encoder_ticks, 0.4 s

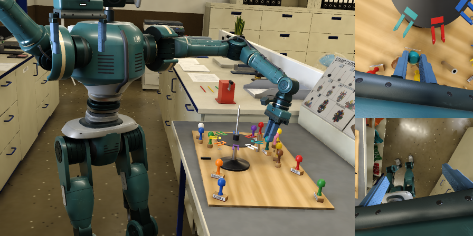R joints -21 135 48 96 -46 99 -143, 388 -269 479, 0 0 -100, 0 -100 0, 110. L joints 98 72 -118 77 112 -76 -115, 425 474 119, -10 -24 -97, -92 40 0, 23. Torso joints 480. Base. Camera 1334 -678 621, -75 58 -30, 60 80 5
1806,3588,2589,3145,1525,3179,426,110,3158,2867,700,2921,3323,1185,740,23,480,0,0,2048

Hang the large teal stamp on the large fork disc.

1806,3588,2589,3144,1525,3179,426,110,3159,2790,728,2888,3311,1124,613,1,480,0,0,2048
